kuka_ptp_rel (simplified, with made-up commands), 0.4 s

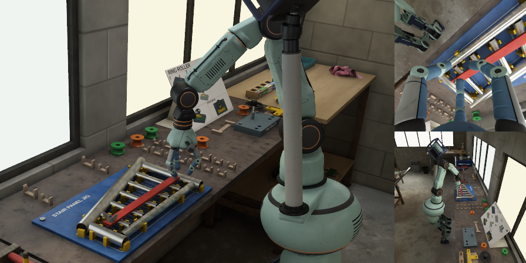R joints -43 8 122 -8 44 29, 263 259 954, -2 0 -100, 94 34 -1, 40, tips 0 -28 147, 24 14 147, -25 14 147. Torso joints 239. Base. Camera -490 1555 1707, 44 -81 -38, -86 -50 7

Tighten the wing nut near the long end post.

PTP_REL {A1 10.86, A2 0.43, A3 -1.81, A4 1.87, A5 0.25, A6 -37.72}
GRIP(39.5)
